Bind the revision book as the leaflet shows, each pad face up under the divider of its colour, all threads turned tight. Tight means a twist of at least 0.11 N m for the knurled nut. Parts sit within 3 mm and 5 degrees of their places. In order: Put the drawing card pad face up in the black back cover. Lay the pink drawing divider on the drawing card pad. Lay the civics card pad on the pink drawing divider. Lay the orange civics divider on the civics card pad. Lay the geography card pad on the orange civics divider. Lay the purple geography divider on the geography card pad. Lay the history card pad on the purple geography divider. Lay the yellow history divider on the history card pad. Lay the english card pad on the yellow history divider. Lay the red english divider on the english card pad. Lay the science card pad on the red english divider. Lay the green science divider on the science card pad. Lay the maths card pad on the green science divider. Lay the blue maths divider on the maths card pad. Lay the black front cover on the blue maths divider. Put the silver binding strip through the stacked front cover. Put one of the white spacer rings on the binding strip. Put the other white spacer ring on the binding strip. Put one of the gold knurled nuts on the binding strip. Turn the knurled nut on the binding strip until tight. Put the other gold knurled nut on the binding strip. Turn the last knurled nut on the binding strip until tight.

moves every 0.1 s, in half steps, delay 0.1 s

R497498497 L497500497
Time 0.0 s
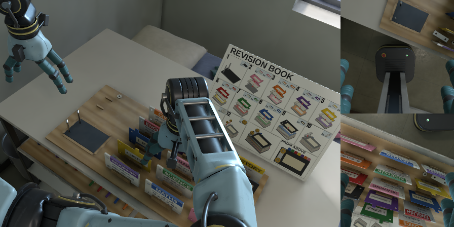C550 R517660347500600500402500519112t519434631i519566631m481566631r481434631e524592272 L434640387500600500598500481112t519566631i519434631m481434631r481566631e359598377

B503499495
B511496481
R500500500 B522492463
B531489447
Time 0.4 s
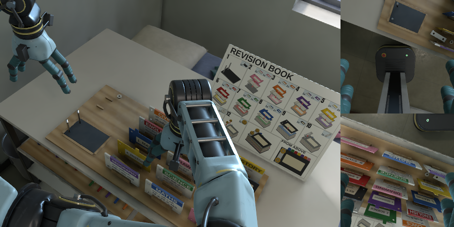C550 R520659345500600500403500522112t519434631i519566631m481566631r481434631e525592271 L438639388500600500597500478112t519566631i519434631m481434631r481566631e362598379

B536486438
B538485435
B535486440
L496496493 B529489450
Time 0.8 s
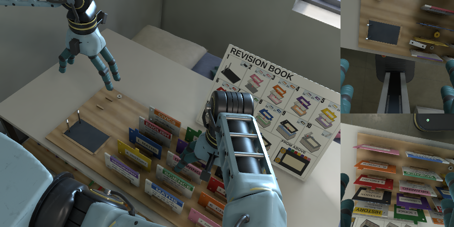C550 R539660340499600499408500539112t519434631i519566631m481566631r481434631e529592265 L466640396500600500592500461112t519566631i519434631m481434631r481566631e387598399

B520493465
B510497483
hold
hold
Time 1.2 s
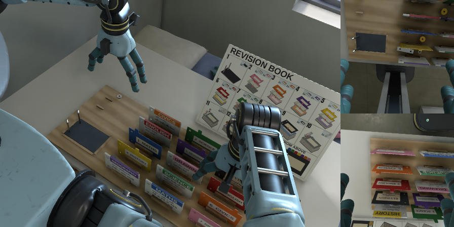C550 R547660334499600500412500547112t519434631i519566631m481566631r481434631e530592260 L479640397499600500588500453112t519566631i519434631m481434631r481566631e404598409

hold
hold
hold
hold
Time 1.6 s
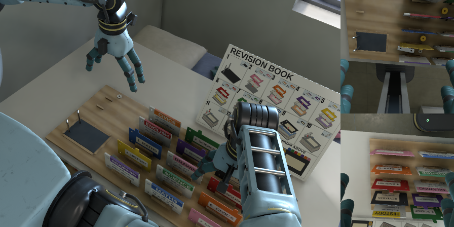C550 R546660334500600500412500547112t519434631i519566631m481566631r481434631e531592260 L478640397500600500588500453112t519566631i519434631m481434631r481566631e404598409

hold
hold
hold
hold
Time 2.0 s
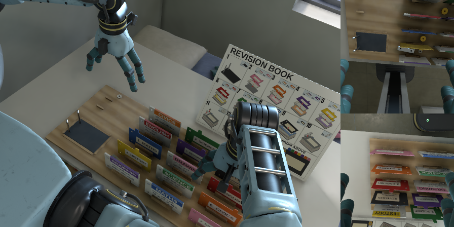C550 R546659334500600500412500547112t519434631i519566631m481566631r481434631e531592260 L478640397500600500588500453112t519566631i519434631m481434631r481566631e404598409

hold
R493500504503500503500
R479506519512502511500
R459512543525506526500e518524498
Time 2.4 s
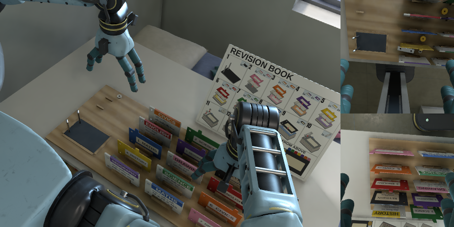C550 R546660335499600501412499547112t519434631i519566631m481566631r481434631e531592260 L478640397500600500588500453112t519566631i519434631m481434631r481566631e404598409

R435512571538510544500e528538499
R415504601554516562500e537554499
R401484627566524579500e544572500
R398456648575536596500e550588506
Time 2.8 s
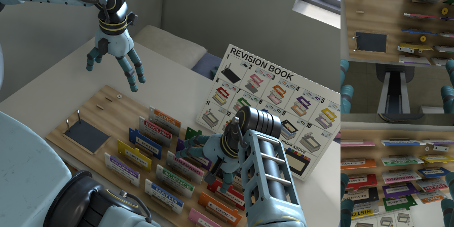C550 R534661349473593525420464548112t519434631i519566631m481566631r481434631e535598260 L478640397500600500588500453112t519566631i519434631m481434631r481566631e404598409

R411426664576550611500e554604516
R439402671570566624500
R477400672554578637500
R514426665532588646500
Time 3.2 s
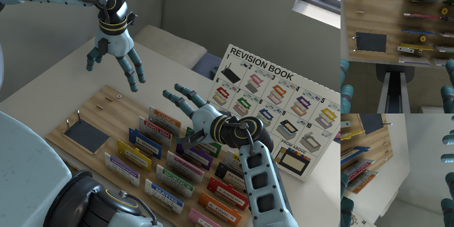C550 R519648378442542570478410537112t519434631i519566631m481566631r481434631e544614263 L478640397500600500588500453112t519566631i519434631m481434631r481566631e404598409

R535482658501590650500
R529554646466586647500
R496616629438572629500e517618613
R463642600419556588500e510584620
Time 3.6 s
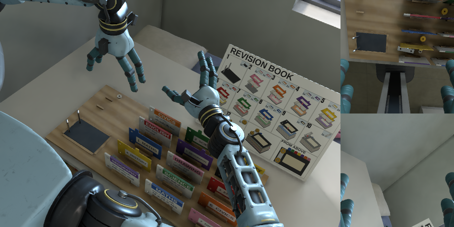C550 R525646405469503595571434525112t519434631i519566631m481566631r481434631e551636275 L479640397500600500588500453112t519566631i519434631m481434631r481566631e404598409

R455644556406536532500e507540609
R473628508399516487500e509490589
R496606463399498462500e512460566
R510586429401486456500e509444558
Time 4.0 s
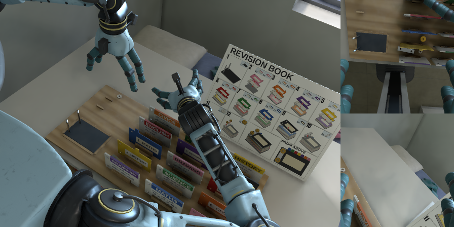C550 R521671415487547587588464533112t519434631i519566631m481566631r481434631e553646293 L478640397500600500588500453112t519566631i519434631m481434631r481566631e404598409

R513564408403476457500e508438546
R514540395409470463500e504440542
R514518389413466470500e502442535
R513498391423468476500e499446530 Le500498500
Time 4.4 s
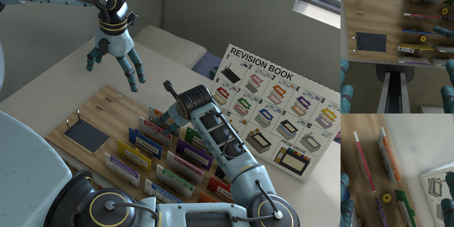C550 R524683399494588547572471563112t519434631i519566631m481566631r481434631e555636301 L478640397500600500588500453112t519566631i519434631m481434631r481566631e404598409

R512486401432470482500e498450523
R509480415443474487500e496456521
R507480435457480493500e495466520
R503482456470486497500
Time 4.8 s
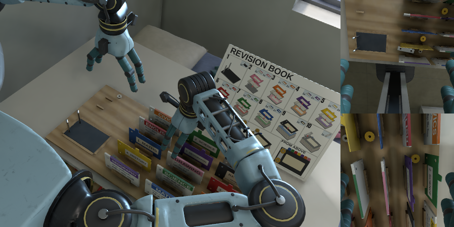C550 R526681381499599510557492582112t519434631i519566631m481566631r481434631e554627304 L478640397500600500588500453112t519566631i519434631m481434631r481566631e404598408

R502488477483494498500
hold
hold
hold
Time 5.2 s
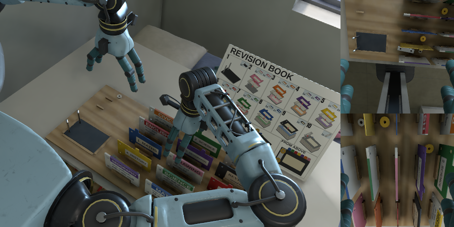C550 R527680377500600500554500584112t519434631i519566631m481566631r481434631e554625305 L478640397500600500588500453112t519566631i519434631m481434631r481566631e404598408

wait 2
R496498499
R494498497
hold
R496498499
hold
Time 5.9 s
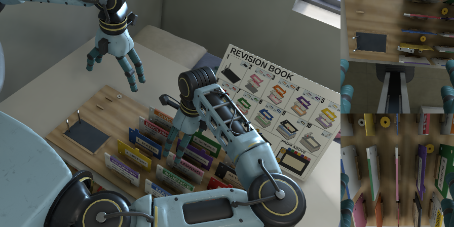C550 R527680376500600500554500584112t519434631i519566631m481566631r481434631e554624305 L478640397500600500588500453112t519566631i519434631m481434631r481566631e404598408

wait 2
L497500497499498499500
L500502492496496499500
L501504484491490497500
L504506473487484496500e500502503
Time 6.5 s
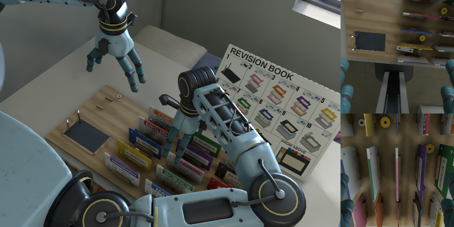C550 R526680376500600500554500584112t519434631i519566631m481566631r481434631e554624305 L479640396500600499589499454112t519566631i519434631m481434631r481566631e404598409

L506508464480478495500e497500503
L509510456474472495500e497500503
L510510449469464495500e496504504
L513510440462456497500e496506504
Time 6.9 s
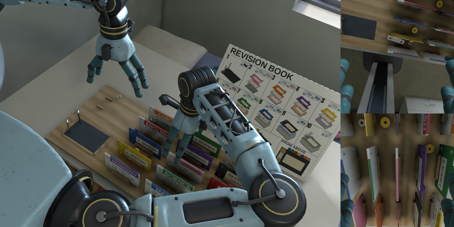C550 R526680376500600500554500584112t519434631i519566631m481566631r481434631e554624305 L480642390504599487594492468112t519566631i519434631m481434631r481566631e403598409

L515506432456450500500e496506504
L518500423448442503500e494506506
L519494419441434510500e493508507
L523486417432426516500e490508507
